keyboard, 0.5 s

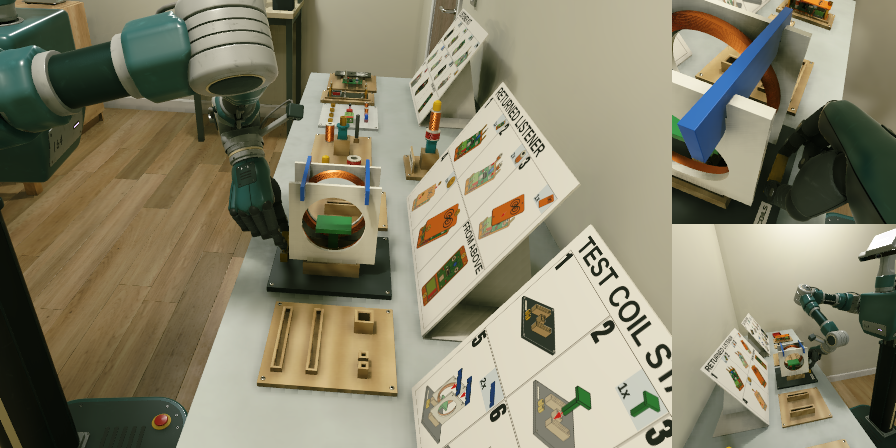R -68 474 724, 41 91 -3, -5 -1 -100, 12, tips 15 27 124, 15 66 125, 7 44 69, -10 40 61, -21 40 55. Base. Camera 526, 2 52 85, 100 -4 0

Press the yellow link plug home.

> d1 f10 x12 middle 0 0 -5 ring 0 1 -3 little -1 1 -3
